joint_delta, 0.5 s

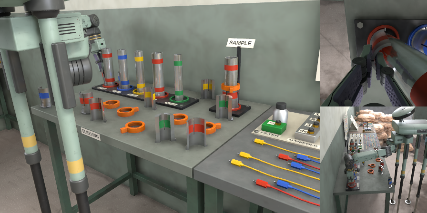R joints -74 109 105 58 53 92 -161, 681 417 93, 0 -23 -97, 1 -97 23, 5. Torso joints 615. Base. Camera -286 -824 412, 71 62 -34, 64 -76 -5

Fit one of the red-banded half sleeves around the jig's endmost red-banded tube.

R499490486497516505498496 T499
